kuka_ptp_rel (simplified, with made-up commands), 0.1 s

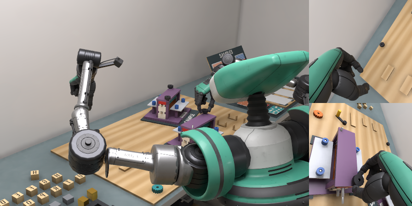R joints 122 50 -91 88 126 -75 -47, 557 -138 950, -1 0 -100, 7 100 0, 12, tips 15 28 124, 15 66 125, 6 43 74, -10 40 65, -22 39 59. L joints 125 70 -74 94 86 -87 19, 571 360 1052, 0 0 -100, -100 9 0, 15, tips 15 -26 124, 15 -68 126, 7 -44 74, -10 -40 66, -22 -39 60. Torso joints 123. Base. Camera -663 769 1566, 82 -45 -37, -47 -88 2

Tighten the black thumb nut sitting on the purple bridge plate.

R: PTP_REL {A1 2.25, A2 1.96, A3 -2.06, A4 5.09, A5 -7.13, A6 3.85, A7 14.89}
R: GRIP(0.0)
R: SET_thumb({thumb_x 0.5, thumb_y 4.7, thumb_z -1.9})
R: SET_index({index_x 0.6, index_y -4.4, index_z -2.6})
L: PTP_REL {A1 -0.19, A2 0.06, A3 -0.10, A4 0.05, A5 -0.02, A6 0.19, A7 0.00}
L: GRIP(15.4)
SET_torso({t1 1.0})
